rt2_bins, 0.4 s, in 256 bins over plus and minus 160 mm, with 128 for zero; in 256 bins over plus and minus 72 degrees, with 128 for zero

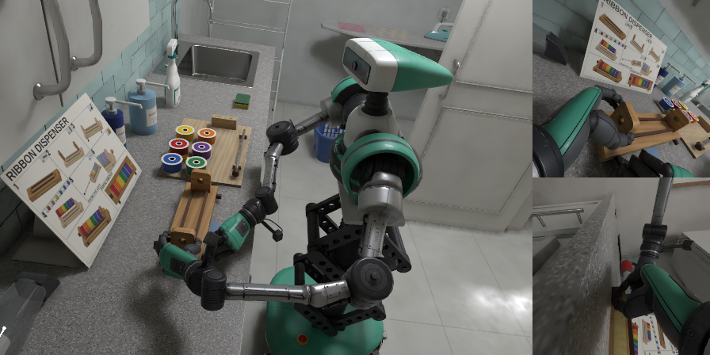R 459 356 930, 76 22 -61, -2 94 33, 3, tips 16 34 124, 16 59 125, 7 45 63, -10 43 56, -22 42 51. L 523 363 990, 1 -93 -38, -100 0 -1, 54, tips 15 -12 124, 24 -82 125, 6 -82 125, -10 -43 56, -22 -41 51. Base. Camera 366 1059 1725, -3 -81 -59, -99 -5 13

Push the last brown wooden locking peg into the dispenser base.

0 128 128 128 128 128 128 242 128 116 131 126 139 131 128 128 128 128 128 128 128 128 128 128 128 128 128 128 128 105 129 150 132 129 115 129 129 116 130 128 128 128 128 128 128 128 128 128
